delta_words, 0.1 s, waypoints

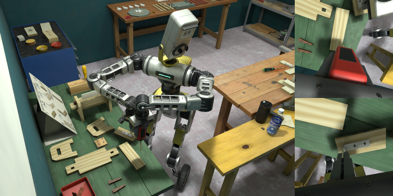R -75 1089 1057, 0 100 1, -87 0 49, 3. L -22 941 897, -5 100 7, 83 0 55, 42. Base. Camera 1988, 1 63 78, 100 -1 0

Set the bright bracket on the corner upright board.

R left 1 open 17 L up 1 away 1 close 10 B500500500
